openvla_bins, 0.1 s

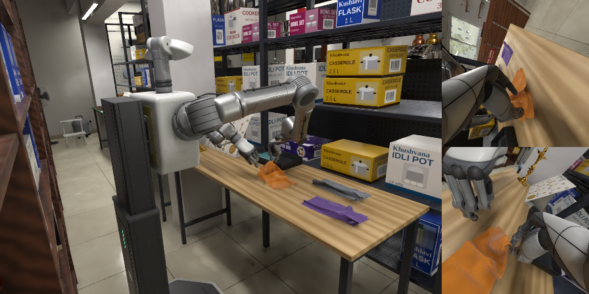R 290 72 1499, 8 95 29, -50 -21 84, 0, tips 18 43 132, 23 57 133, 7 48 67, -11 47 60. L 170 90 1474, 46 74 49, -54 -20 82, 20, tips 14 -25 134, 17 -76 135, 7 -47 80, -11 -43 71. Base. Camera 597, -6 -96 -28

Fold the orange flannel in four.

127 123 126 128 128 128 0 128 128 128 128 128 128 128 128 128 128 128 128 127 128 128 130 128 127 50 128 128 128 128 128 128 128 128 128 128 128 128 128 128 128
